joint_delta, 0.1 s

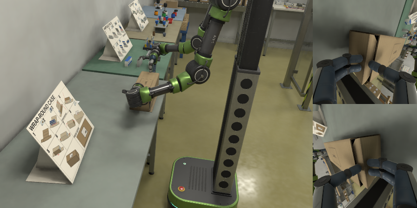R joints 24 7 68 79 -109 72, 460 -176 94, 3 70 -71, -3 -71 -70, 12, tips 0 -16 129, 12 13 130, -12 14 129. L joints 25 6 69 79 -109 73, 456 179 94, 4 -71 -71, 5 -70 71, 12, tips 0 16 129, 12 -13 129, -12 -14 129. Torso joints 803. Base. Camera 163 1673 908, 11 -87 -49, -98 -16 6

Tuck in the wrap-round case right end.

R498499502501502501497t500503499i500500500m500500500 L499499502501501501497t500497499i500500500m500501500 B500500500
